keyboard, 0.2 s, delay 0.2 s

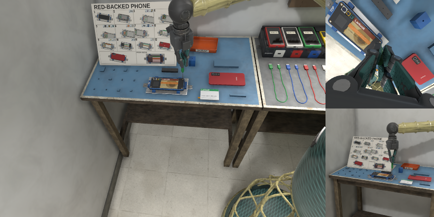R 27 627 708, 1 100 0, 93 -1 36, 6. Base. Camera 1585, -8 81 59, 100 9 0

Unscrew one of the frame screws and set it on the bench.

> w1 q22 x6
